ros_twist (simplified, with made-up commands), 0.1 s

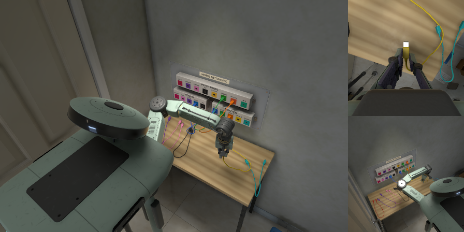R 613 -190 147, 19 5 -98, 36 -93 3, 15. Base. Camera -167 -499 1123, 59 48 -65, 59 -81 -6

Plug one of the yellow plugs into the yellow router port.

twist: {linear: {x: 0.036, y: -0.052, z: 0.187}, angular: {x: -0.12, y: -0.07, z: -1.46}}
gripper: {position: 0.000}
cmd_vel: {linear: {x: 0.000, y: 0.000}, angular: {z: 0.00}}
